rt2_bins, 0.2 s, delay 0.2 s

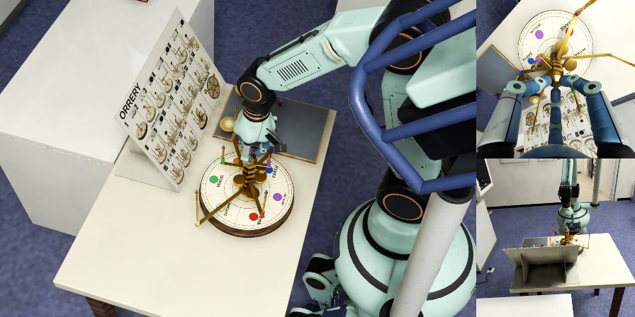R 334 -40 201, 0 0 -100, 86 51 0, 15, tips 0 -16 147, 14 8 147, -13 8 146. Base. Camera 113 698 1265, 19 -54 -82, -92 -38 4

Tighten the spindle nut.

0 128 128 128 128 128 211 227 128 128 128 128 128 128 128 128 128 128 128 128
